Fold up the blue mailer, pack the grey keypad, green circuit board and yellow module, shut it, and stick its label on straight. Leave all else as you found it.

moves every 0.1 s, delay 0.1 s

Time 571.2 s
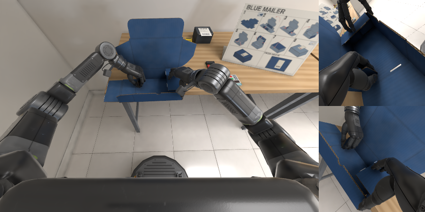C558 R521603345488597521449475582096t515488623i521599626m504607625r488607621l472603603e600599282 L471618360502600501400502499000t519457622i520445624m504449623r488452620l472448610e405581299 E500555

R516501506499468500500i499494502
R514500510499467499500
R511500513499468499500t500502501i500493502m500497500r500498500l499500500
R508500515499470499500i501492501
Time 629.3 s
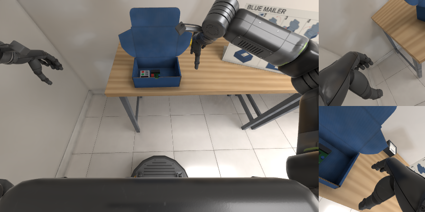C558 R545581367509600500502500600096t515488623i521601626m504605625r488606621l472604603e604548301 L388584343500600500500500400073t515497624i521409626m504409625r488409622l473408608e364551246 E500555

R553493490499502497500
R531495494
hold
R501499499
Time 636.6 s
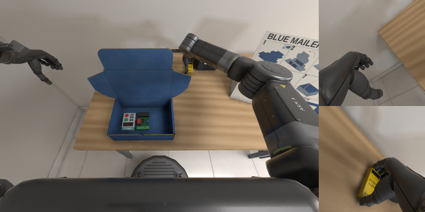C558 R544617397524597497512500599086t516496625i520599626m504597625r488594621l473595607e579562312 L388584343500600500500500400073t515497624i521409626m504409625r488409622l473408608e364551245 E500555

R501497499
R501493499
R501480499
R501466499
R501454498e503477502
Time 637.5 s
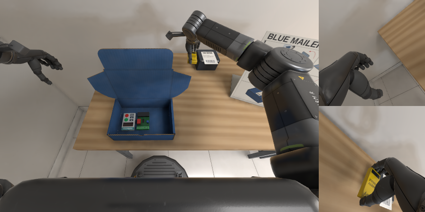C558 R545596395524597497512500599087t516496625i521599626m504597625r488594621l473595607e583551312 L388584343500600500500500400073t515497624i521409626m504409625r488409622l473408608e364551245 E500555

R508439463500496500500e527473488
R509439459499496500500
R509441456499496500500
R509444457499496500500
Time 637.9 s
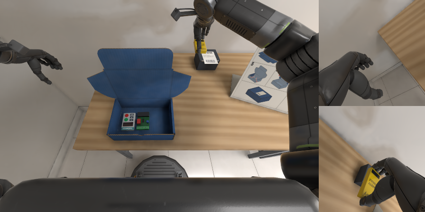C558 R547572382524597499507499600087t516496625i521599626m504597625r488594621l473595607e593540307 L388583343500600500500500400073t515497624i521409626m504409625r488409622l473408608e364550245 E500555

R508449460499496500500
R507455465499496500500t498512501
R506462471500497500500e510481489
R504477482
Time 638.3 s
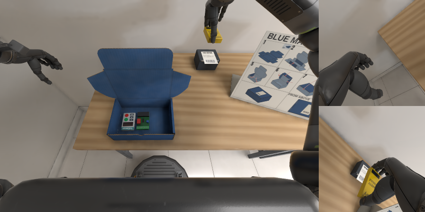C558 R550552367524597500502500600087t515496625i521599626m504597625r488594621l473595607e600532302 L388584343500600500500500400073t515497624i521409626m504409625r488409622l473408608e364551246 E500555

R502490492
R501499499499500500500
R501499500
hold
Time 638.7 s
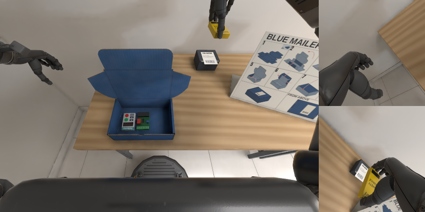C558 R550547363524597500500500600087t515496624i521599626m504597625r488594621l473595607e601530300 L388584343500600500500500400073t515497624i521409626m504409625r488409622l473408608e364551246 E500555

B497501500
Rt500512502m500492500 B488503500
B476507500
B463510501
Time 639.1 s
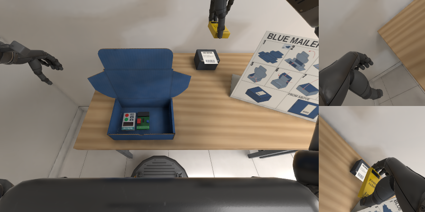C558 R550547362524597500500500600087t515496625i521599626m504597625r488594621l473595607e601529299 L388584343500600500500500400073t515497624i521409626m504409625r488409622l473408608e363551244 E500555

L499497494 B453513501
B445515501
B440517501
B439518501
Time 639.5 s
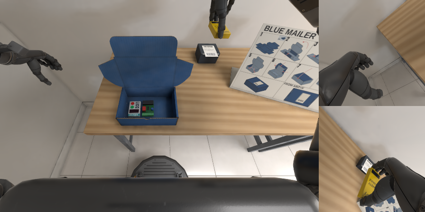C558 R550546362524597500500500600087t515496625i521599626m504597625r488594621l473595607e601529299 L388584342500600501500501400073t515497624i521409626m504409625r488409622l473408608e363550244 E500555

B440517501
B444516501
B450514501
B459511501
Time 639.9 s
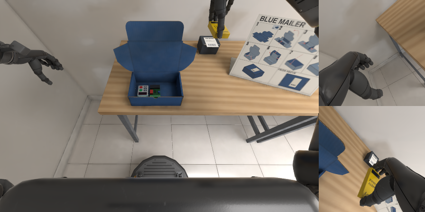C558 R550546363524597500500500600087t515496625i521599626m504597625r488594621l473595607e602530301 L388584344500600500500500400073t515497624i521409626m504409625r488409622l473408608e364551246 E500555

R502500502 B470508501
B483505500
hold
hold
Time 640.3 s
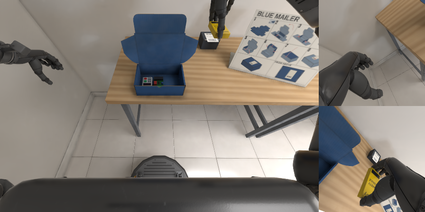C557 R551546363524597501500499600087t515496625i521599626m504597625r488594621l473595607e602530302 L388584344500600501500501400073t515497624i521409626m504409625r488409622l473408608e364551248 E500555

hold
Rt501512502
hold
hold
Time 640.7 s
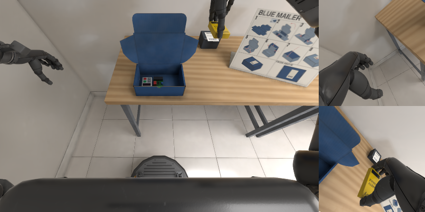C558 R550547363524597500500500600087t515496625i521599626m504597625r488594621l473595607e601530299 L388584343500600500500500400073t515497624i521409626m504409625r488409622l473408608e363551245 E500555

hold
hold
hold
hold
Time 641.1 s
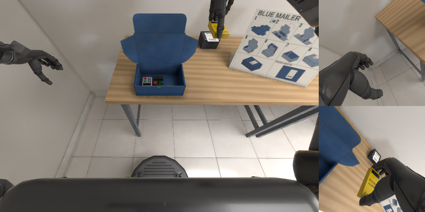C558 R550546363524597500500500600087t516496625i521599626m504597625r488593621l473595607e601530300 L388584344500600500500500400073t515497624i521409626m504409625r488409622l473408608e364551246 E500555

hold
R489513497
R476529496
R465543496t498512501
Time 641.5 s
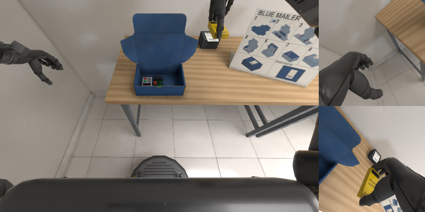C558 R549548363524597500500500600087t516496625i521599626m504597625r488593621l473595607e601530301 L388584344500600500500500400073t515497624i521409626m504409625r488409622l473408608e364551246 E500555

R461547497
R458551496
R458551495e475519515
R460548495
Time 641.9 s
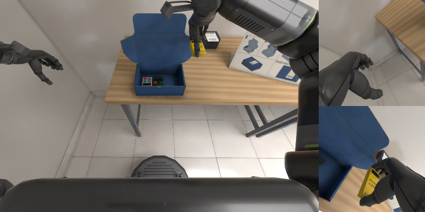C558 R534566362524597500500500600087t515496625i521599626m504597625r488593621l473595607e593538307 L388584343500600500500500400073t515497624i521409626m504409625r488409622l473408608e364551246 E500555

R463545495500499500500
R467540496
R474533497
R485519498
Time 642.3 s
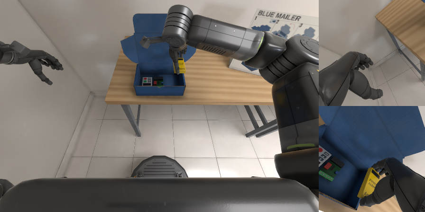C558 R519585360524597500499500600087t515496625i521599626m504597625r488593621l473595607e583546312 L388584343500600500500500400073t515497624i521409626m504409625r488409622l473408608e364551246 E500555

R495506498
hold
hold
hold
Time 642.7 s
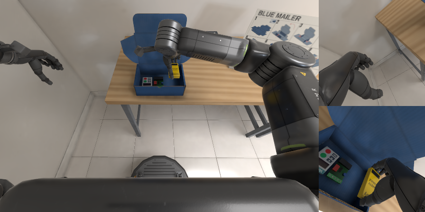C558 R515590360524597500499500600087t515496625i521599626m504597625r488593621l473595607e580549313 L388584343500600500500500400073t515497624i521409626m504409625r488409622l473408608e364551246 E500555

R501511509
R502523517500501500500
R502534515
R501536508e497516500
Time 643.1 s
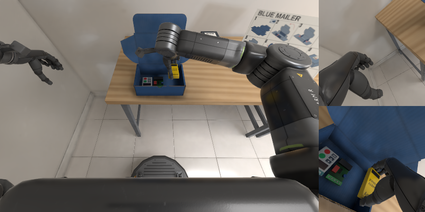C558 R515594363524597500500500600087t515496625i521599626m504597625r488593621l473595607e579551313 L388584344500600500500500400073t515497624i521409626m504409625r488409622l473408608e364551246 E500555

R501536502t500511502m500492501e499516499
R501534500e500516498
R501527499
R501521499
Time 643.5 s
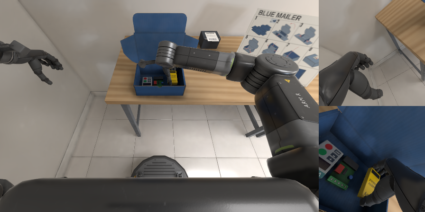C558 R515609365524597500500500600087t515496625i520599626m504597626r488593621l473595607e578558313 L388584343500600500500500400073t515497624i521409626m504409625r488409622l473408608e364551246 E500555

R501515499
R501512499t500509501i500497501m500494500
R501506499t500503500i500499500m500498500
R501502499t500499500i500501500m500501500r500501500
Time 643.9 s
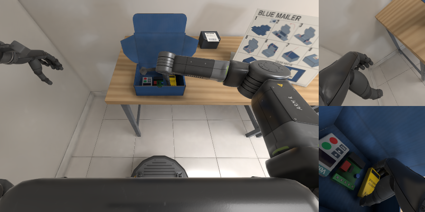C558 R515616365524597500500500600087t515496625i520599626m504597626r488593621l473595607e578562312 L388584343500600500500500400073t515497624i521409626m504409625r488409622l473408608e364551246 E500555

Rt500499500r500502500l500501499
Rt500499500i500502499m500502500r500503500l500502499
Rm500502500l500503499
Ri500502499
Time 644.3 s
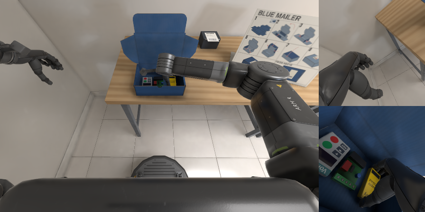C558 R515617365524597500500500600091t515493624i520600626m504598626r487595621l473596606e578562312 L388584343500600500500500400073t515497624i521409626m504409625r488409622l473408608e364551246 E500555

hold
Ri500503499
Ri500504499
hold
hold
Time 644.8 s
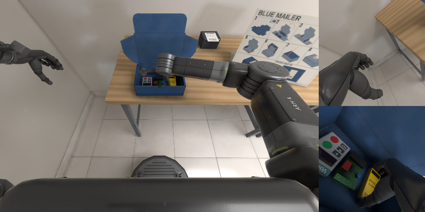C558 R515617365524597500500500600093t515493624i520601626m504600626r487596621l473598606e578562312 L388584343500600500500500400073t515497624i521409626m504409625r488409622l473408608e364551246 E500555

R501481499i500499500m500501500r500501500 L516490512500500494500t500499500i500499500r500503500l500502501
R501462498t500499500m500503500r500506500l500502499 L531481525500500488500t500495500i500501500m500501500r500505500l500504501
R501446497t500498500i501500500r500507500l500505497e503471503 L544473537500500484500t500497500i500500499m500502500r500502500
R502442494t500503500i501498500m500498499r500499500l499500500e503468502 L548471541500500482500t500495500i500503500m500505500r500505500l500505500
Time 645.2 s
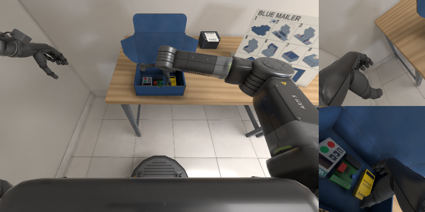C558 R515608365524597500500500600094t515492624i520601625m504602626r487600621l473599605e578559313 L396580350511599500500500400070t515494624i521410626m504410625r488412622l473411609e365553252 E500555

R507441493500500502500t500504500i501496500r500497500l499499501e507470500 L552468544500500480500t500496500i500504500m500505500
R515445493500500504500t500506500i500494500m500494500r500494500l499497501e518475495 L553467545500500479500t500495500i500505500m500505500r500505500l500504500
R532449495500500509500t500505500i500491500m500494500r500494500l500496502 L555468545500500480500t500496500i500504500m500505500r500504500
R548451497500500515500t500507500i500494500m500492500r500492500l500495502 L556468544500500480500t500496500i500505500m500505500r500505500l500504500
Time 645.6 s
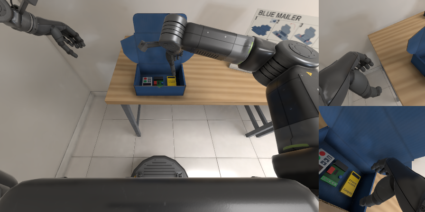C558 R518586363521598500500500600084t515497624i521595626m504597625r487597621l472596606e582548312 L417568368537593499500500400059t515489624i521414625m504416625r488417622l473416609e374558274 E500555

R560456497500500520500t499510500i500491500m500489500r500489500l500491503 L554473538500499483500t499496500i500505500m500505500
R564459497499500523500t499512500i500489500m500488500r500487500l500490502 L552476532500499485500t499496500i500505500m500505500r500505500l500505500
R558463498499500524500t500511500i500489500m500488500r500488500l500488501 L547482523501499489500t500496500i500505500m500505500
R547467504500500526500t500510500i500490500m500490500r500495500l500495500e542505464 L541490515501500492500t500494500i500507500m500505500r500505500l500505500
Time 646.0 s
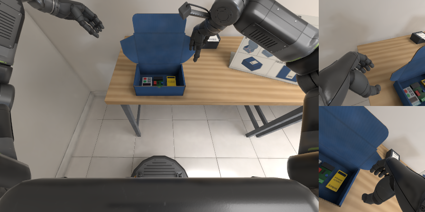C558 R539569362493600500500500600059t515510625i521583626m504584625r488582621l472585610e604546300 L438557383557582499500499400048t515485624i521420625m504422625r488423622l473421609e388557292 E500555

R537471526500500530500t500503500i500495500m500495500r500495500l500496500 L534507507t500496500i500505500m500505500r500505500l500505500e513506510
R531473549500500534500t500503500i500497500m500497500l500497500 L528521503t500496500i500505500m500505500r500505500l499505500e507510504
R523480558500501532500t500499500m501500500 L517520500t500496500i500505500m500504500
R514490552500501525500t500504500i500496500m500499500r500494500l500493500 Lt500499500i500501500m500501500l500501500
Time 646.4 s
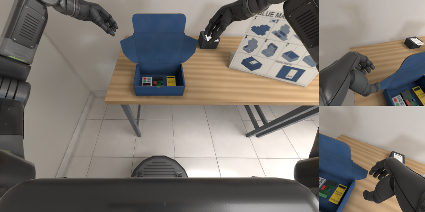C558 R552558375453589499500501600045t515516625i521576626m504576625r488576621l472579609e615549291 L451561386561579499500499400037t515479624i521427625m504429625r488429622l472427609e394559298 E500555

R496506532500500515500t500502500i500497500m500498500r500498500l500499500 L500500498t500494499i500503499m500502499
R483520512t500505500i500495500m500495500r500496500l500496500 L499498497t500499500i500501500m500501500
R482520499t500505500i500497500m500495500 Lt500495499i500504500m500502500
Rt500505500 Lt500501500i500500501m500500501
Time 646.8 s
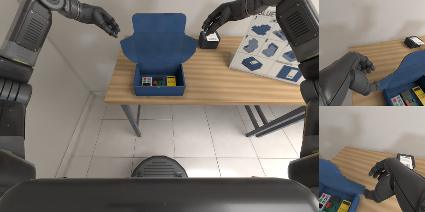C558 R550561385438578499499501600037t515519625i521571626m504573625r488572621l472574610e610554295 L452562385561579499500500400030t515476624i521430625m504430625r488430622l473427609e394560297 E500555

Rt500505499i500497499m500499500 Li500499500m500499500
Rt500502500i500500499m500499500 Lm500499500
Ri500501500
hold
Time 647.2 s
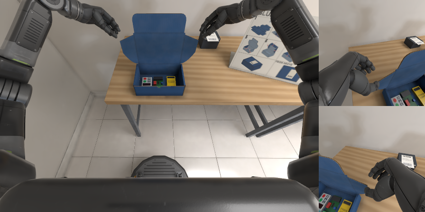C558 R549562385438579499500501600030t515524624i521569625m504570625r488570621l472573610e610555295 L452562386561579500500500400031t515476624i521430625m504430625r488430622l473427609e394560297 E500555

R499499499
R498499499
hold
hold
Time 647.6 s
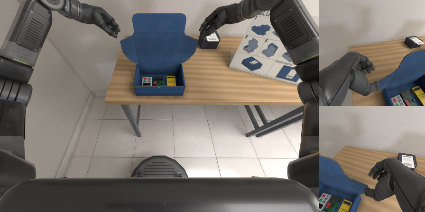C558 R549562385438579499500501600031t515524625i521570625m504570625r488570621l472573610e610555295 L452562385561579500500500400031t515476624i521430625m504430625r488430622l473427609e394560297 E500555

hold
R492509498500501500500t500502500i500497500m500498500r500498500l500498500 L508509493500491500500t500498500i500503500m500502500r500502500l500503500
R485518497t500505499i500498500m500499500r500495500l500494500 L516519488500484500500i500502500m500501500r500505500l500506500
R482522497500501500500t500503500i500498500m500498500r500499500l500498500 L518521489500487500500t500493499i500504499m500502499
R486516498t500505500i500495500m500495500r500495500l500495500 L515516495t500497500i500504500m500505500r500504500
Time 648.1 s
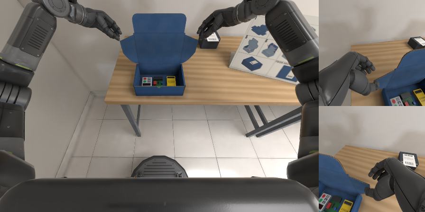C558 R546566385438579500501501600028t515526624i521568625m504569625r488568621l472570610e610557295 L455566384561579506510499401028t515475624i521432625m504431625r488432622l473430609e392562295 E500555

R490512499l500495500 L510512500t500498500i500504500r500504500l500504500
R493508499t500504500i500495500m500495500r500495500l500494500 L508509500t500496501i500503501m500504501r500505500l500505500
R496504499t500504500i500495500m500495500r500495500l500495500 L504504500t500495501i500504500m500505500r500505500
Rt500504500i500495500m500495500r500495500 Lt500497500i500505500m500505500r500504500l500504500
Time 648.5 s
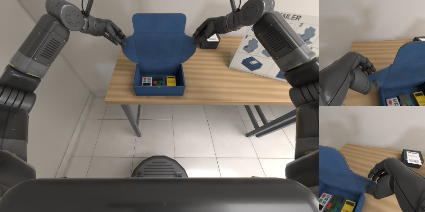C558 R542571385438579500501501600018t515531624i521563625m504563625r488563621l472564610e609560295 L459571383560579509515499401020t515471624i521436625m504436626r488438622l473436609e392565294 E500555

Rt500501500i500499500m499500500 Lt500496500i500505500m500505500
Rt500505499i500497499m500499500 Lt500496498i500503499m500501499
Rt500502500i500498500m500498500 L500499499t500499500i500502500m500501500
Rt500503499i500498499m500499499 Lt500499500i500502500m500501500
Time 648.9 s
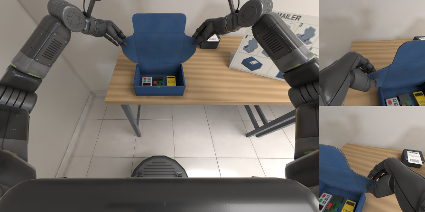C558 R541572385438579500501501600010t515534624i521559625m504560625r488558621l472561610e609560295 L460572383560579509515499401008t515465624i521442625m504442625r488441622l473440609e393565295 E500555

Rt500507498i500495499m500498499 Lt500494498i500504499m500503499
Rt500501500i500499500m500499500r500497500l500496500 Lt500499500i500502500m500502500r500502500l500502500
Rt500504499i500498500m500498500r500495500l500494500 Lt500498501i500504500m500505500r500505500l500504500
Rt501508497i500496498m500498499 Ll500505500
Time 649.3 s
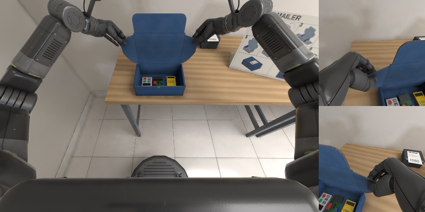C558 R541572385438579500501501600003t515539623i521556625m504558625r488558621l472560610e609560295 L460572383560579509515499401003t515462623i521445625m504444625r488442622l473440609e393565295 E500555

Rt501511496i499494498m500497499r500497500 Lt500497501i500505500m500505500r500505500l500505500
Rr500498499 Lt500498500i500501500m500500499r500506500l500506500
Rr500497499 Lt501493497i500503498m500501499
R500499499i500495498l500499500 Lt501487495i500506497m500502499r500502499
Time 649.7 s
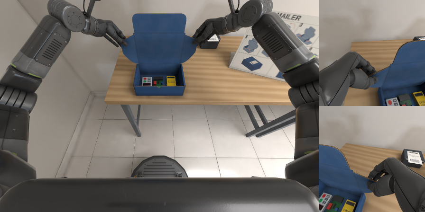C558 R541572385438579500501501600000t515541623i520555625m504556624r487555622l472555610e609560295 L460572383560579509515499401001t515463625i521447626m504447625r488448622l473447609e393565295 E500555

Lt501485494m500503499r500503499
Li499507498m500503499
Lr500503499l500501500
Li499508497r501504498
Rm500498499
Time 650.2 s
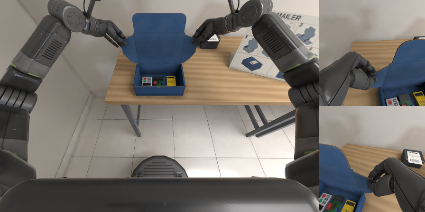C558 R541572385438579500501501600000t515541623i521555624m504556624r487554622l473554610e609560295 L460572383560579509515499401000t515461624i521447625m504448625r487450622l473450609e393565295 E500555

Li500507497r501503499
hold
R500499498500505500500t501511496i500494498r501497499 L499499499500497500500t501484494i499508497m501503499
R501500497499513500500t501512496 L499500499499492500500t501483494
R501501495498520499500 L498501499498488500500m500503498r500503498
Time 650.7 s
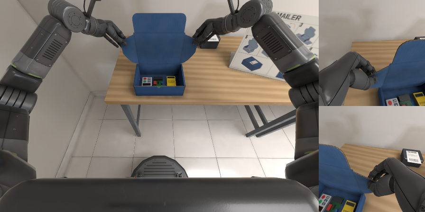C558 R541572385438579503505501600000t516541623i521555624m504555624r487554622l473554610e609560295 L460572383560579510517499401000t515461624i521448625m504448625r488450622l473451609e393565295 E500555

R501502495497524499500i499493497m501497499 L498502498497485500500
R500502494497525499500e501494500 L498502497498482500500
R499502493498526499500i499494498l500499500 L499502495498479501500
R497502489499526499500t499513495 L501502492498477501500
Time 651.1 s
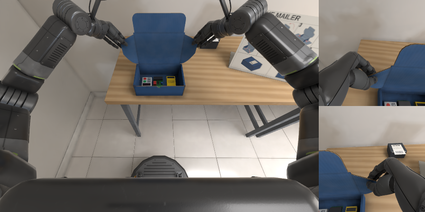C558 R541572384442579519536503593000t517541623i521554624m505556625r488554622l473554610e610559295 L460572383557579520537497407000t515462624i520449625m504448625r487448622l473451609e393565296 E500555

R495502486499525499500 L503502488499475501500i500505498
R493502484499525499500i500495498m500495498 L505502486499474501500e512498510
R491501484499526499500 L507502485499473501500r502507497e518497514
R488501484499522499500 L509501485499477501500e519497514
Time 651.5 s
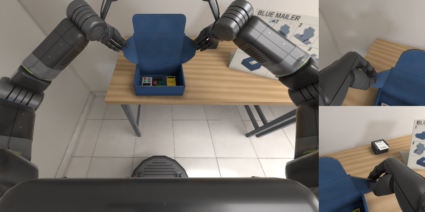C558 R540572380453580537565503576000t516541623i521553624m505557625r487556623l473553610e608558297 L461572380547580537565497424000t514462625i521450625m504447625r486446623l473451609e396565298 E500555

R486500485499515499500i500496498r501494497 L512501485500484501500
R484500486499509500500 L514500486500490501500
R481500486499507500500 L517500486500492500500
R478499489500506500500i499493498m500494498r501497499 L520499489499493500500i499508497
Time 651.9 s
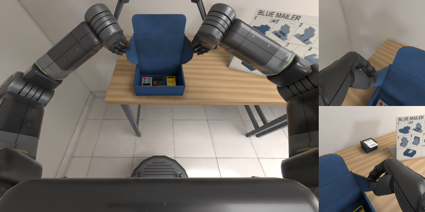C558 R536572375462580546579502561000t516542623i521555625m505556625r488553621l473553610e601557302 L465572375537581546579498439000t515460624i521447626m504447625r488449622l473451609e402565302 E500555

R475499493500505500500 L523499492499495500500t500485494i499511496m501505498r500503498
R477500495500503500500t499511496i499490497m500496498r500501500e479497512 L522500495500497500500i500511496r499500500
R481501495501501500500i500491497m500498499e486497508 L519501495501500500500t499486494m500502499r500499501
R487506489506499500500 L515505489506501500500
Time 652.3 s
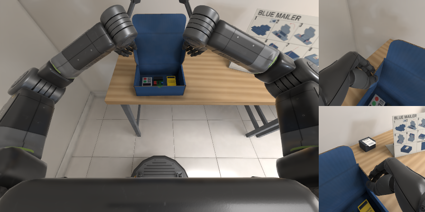C558 R529572372466580549584502555000t518541624i520558626m505552623r488552620l473553610e594557306 L471572372533580549584498446000t518460624i521443627m504449624r488452620l473451609e410564306 E500555

R492512479514498500500t495512495 L511512479514502500500
R495518472519498500500 L508518471520502500500t494487495m500501500e485521486
R495521472520498500500 L507521471520503500500e483521485
R496523475519497500500t493510496i500487496 L506522475519503500500
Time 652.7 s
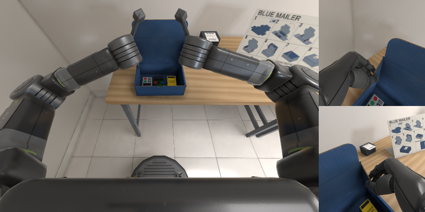C558 R528575366467569565584490553000t519542624i520560626m504553624r488552620l473553610e596561305 L473575366532569565585510448000t520459624i521441627m504449624r488452621l473451609e408569305 E500555

R498525478518497500500 L504525478518503500500t493487494i499516494
R499526481517497500500 L503526480518503500500
R500527483517498500500e505531485 L502528482518504500500
R500528485518498500500e504536482 L500528485518503500500e491529477
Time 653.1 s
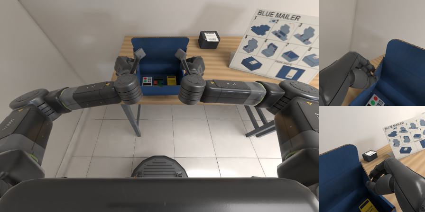C558 R529583358467550580584477549000t517541624i520560626m504553624r488552620l473553610e600570301 L472583358532550580584524452000t518460624i521442627m504449624r488452621l473451609e403578299 E500555

R502528487518498499500e504537479 L499529487518503500500t493487495e493534474
R502523490514498499500e504529482 L499525490514502500500t497493498i499507498m500501500e495529477
R500513495t495511495e502516489 L500515495t501500500i500499500m500501500e497515487
R498504499 Lt501500500m500499500r500499500l500499500
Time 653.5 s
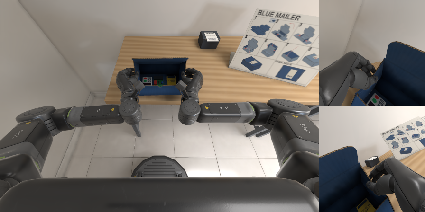C558 R530592353466531589584467544000t516541624i520559626m504553624r488552620l473553610e601583293 L471591353534531589584534457000t517461624i521442627m504449625r488452621l473451609e400589290 E500555

R497501501500499499500 Lt500501500i500498500m500498500r500498500l500498500
Lt500502500r500497500l500497500
R498501500 Lm500499500
Lt500500499m500499499
